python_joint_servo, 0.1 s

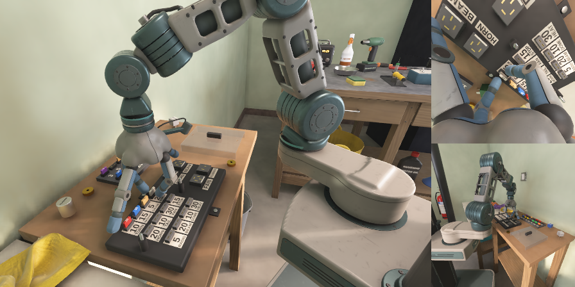R joints 5 -66 18 105 1 56 -59, 411 318 42, 1 1 -100, -49 87 0, 160, tips 0 -126 136, 19 0 157, 0 126 136, -18 0 158. Torso joints 529. Base. Camera 20 482 387, 63 -60 -50, -69 -72 -2
arm.servo_j([0.081, -1.150, 0.319, 1.826, 0.013, 0.984, -1.021])
arm.gripper.move(0.160)
arm.move_thumb(0.000, -0.126, 0.136)
arm.move_index(0.019, 0.000, 0.157)
arm.move_middle(0.000, 0.126, 0.136)
arm.move_ring(-0.018, 0.000, 0.158)
torso.move(0.529)
base.move(0.000, 0.000, 0.000)

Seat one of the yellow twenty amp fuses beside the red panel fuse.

arm.servo_j([0.080, -1.147, 0.308, 1.820, 0.014, 1.002, -1.024])
arm.move_index(0.018, 0.000, 0.157)
arm.move_ring(-0.018, 0.000, 0.157)
